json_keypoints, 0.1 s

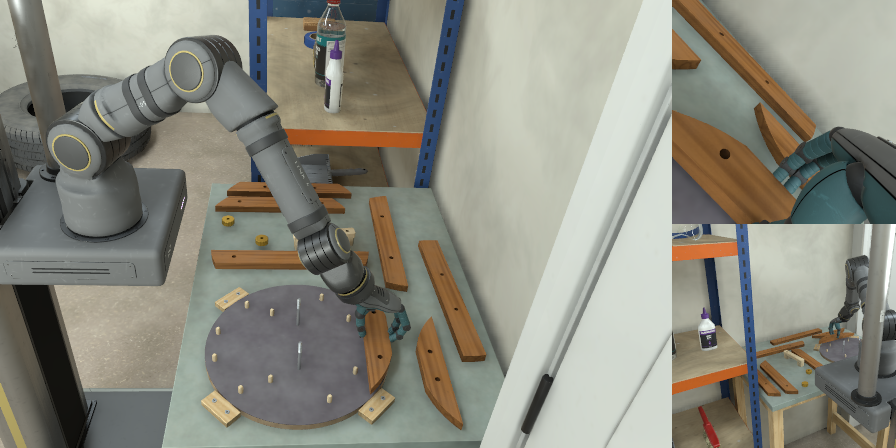R 546 -192 46, 0 0 -100, 100 1 0, 36, tips 13 13 104, 18 61 106, 3 62 105. Base. Camera 379 -878 759, 9 81 -58, 100 -6 7
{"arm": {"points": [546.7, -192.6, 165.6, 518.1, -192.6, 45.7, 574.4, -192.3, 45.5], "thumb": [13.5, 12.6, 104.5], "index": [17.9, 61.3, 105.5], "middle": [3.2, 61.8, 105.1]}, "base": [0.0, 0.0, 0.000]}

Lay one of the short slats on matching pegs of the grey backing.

{"arm": {"points": [547.9, -192.7, 164.3, 526.8, -192.7, 44.4, 568.4, -192.5, 44.2], "thumb": [14.6, 39.4, 98.4], "index": [17.0, 44.2, 101.5], "middle": [4.0, 53.7, 103.1]}, "base": [0.0, -0.1, 0.000]}
